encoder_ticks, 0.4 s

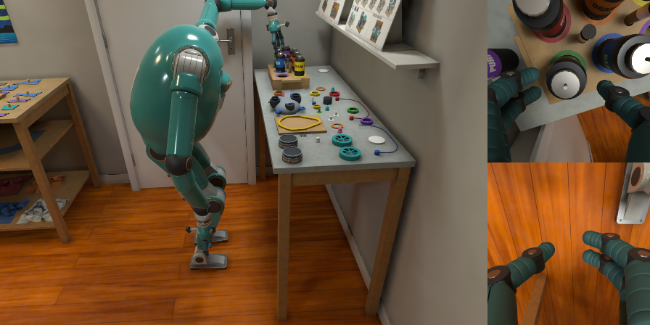R joints 8 35 -61 65 4 -28 -25, 41 -310 314, -1 -1 -100, -1 100 -1, 30, tips 0 -24 145, 12 23 147, -12 23 147. L joints 75 114 -54 96 112 -77 74, 450 518 983, 18 -6 -98, -38 -92 -1, 61, tips 0 40 146, 12 -39 147, -12 -38 146. Torso joints 411. Base. Camera 221 -1458 1435, 0 86 -51, 100 -3 -4
2135,2452,1352,2786,2095,1730,1763,30,0,-24,145,12,23,147,-12,23,147,2906,3349,1437,3146,3326,1177,2889,61,0,40,146,12,-39,147,-12,-38,146,411,0,0,2048

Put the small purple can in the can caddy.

2135,2452,1352,2786,2095,1729,1763,29,0,-24,146,12,23,147,-12,23,147,2936,3325,1493,3097,3301,1080,2969,65,0,42,146,12,-41,147,-12,-41,146,411,0,0,2048
